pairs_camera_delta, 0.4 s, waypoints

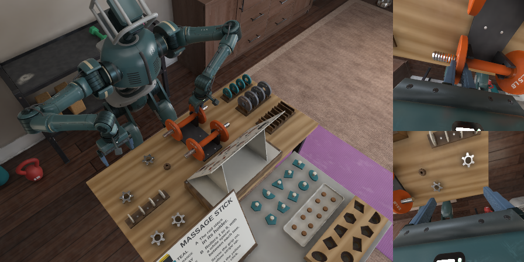R -313 94 1160, 1 60 80, -74 54 -40, 110. L 10 -111 1468, -9 50 86, -74 55 -39, 14. Base. Camera 1216, -3 -61 -79

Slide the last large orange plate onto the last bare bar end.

R: position x=+0 y=+0 z=+0 | L: position x=-1 y=+1 z=+0 rotation rx=-0.1 ry=-0.2 rz=+0.0 grip=+14 | base forward=+0 left=+0 turn_left=+0.0
